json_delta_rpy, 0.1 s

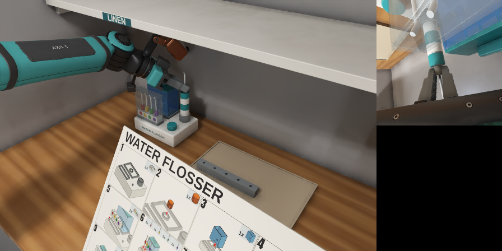R 745 -38 1028, 64 -53 -55, 64 77 0, 12. Camera 92 -566 1456, 65 51 -56, 62 -79 0

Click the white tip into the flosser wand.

{"arm": {"position": {"x": -0.2, "y": 0.0, "z": -1.8}, "grip": 0.07}}
